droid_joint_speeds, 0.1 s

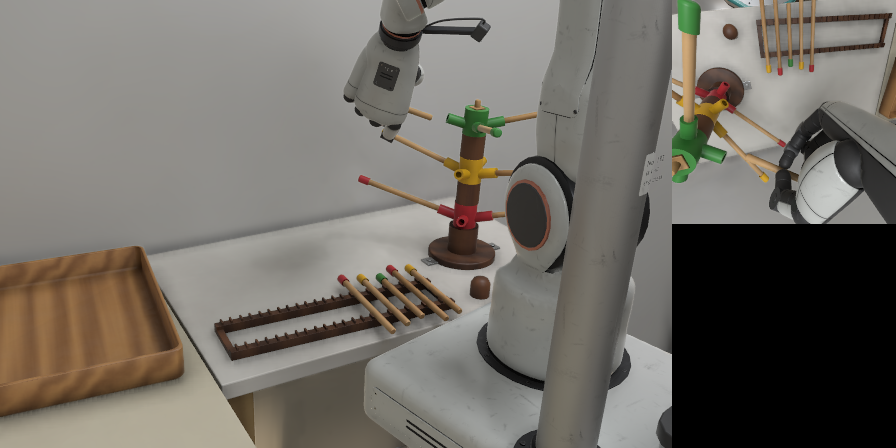R joints 18 -4 123 -20 34 -138, 569 -242 287, 60 -69 -41, -2 50 -87, 0, tips 24 54 155, 27 78 157, 9 64 89, -15 61 80, -32 60 73. Torso joints 539. Base. Camera -327 658 617, 70 -59 -40, -64 -77 2

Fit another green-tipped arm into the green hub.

[0.05, -0.02, 0.03, -0.09, -0.02, -0.21, 1.00, 0.000, 0.000, 0.000, 0.000, 0.000, 0.000, 0.000, 0.000, 0.000, 0.000, 0.000, 0.000, 0.000, 0.000, 0.000, 0.000, 0.000, 0.000, 0.00]
